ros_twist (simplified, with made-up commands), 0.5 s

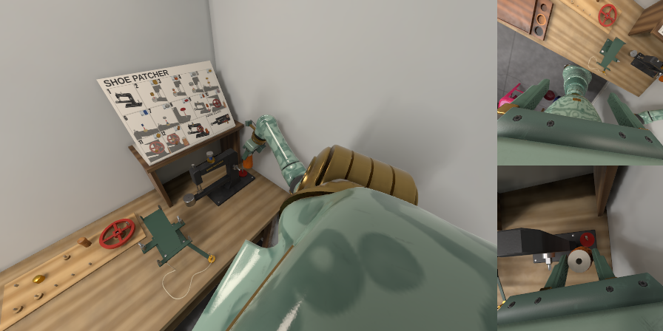R 407 -623 946, 43 -2 -90, -15 -99 -4, 44. L 410 37 1367, 0 0 -100, 0 -100 0, 110. Base. Head -60 42. Camera 87 -73 1450, 37 -64 -67, -87 -50 0

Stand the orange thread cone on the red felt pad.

right_twist: {linear: {x: 0.031, y: -0.019, z: -0.009}, angular: {x: 0.00, y: 0.00, z: 0.00}}
right_gripper: {position: 0.032}
left_twist: {linear: {x: 0.000, y: 0.000, z: 0.000}, angular: {x: 0.00, y: 0.00, z: 0.00}}
left_gripper: {position: 0.110}
cmd_vel: {linear: {x: 0.000, y: 0.000}, angular: {z: 0.000}}
head: {pan: 0.00, tilt: 0.00}
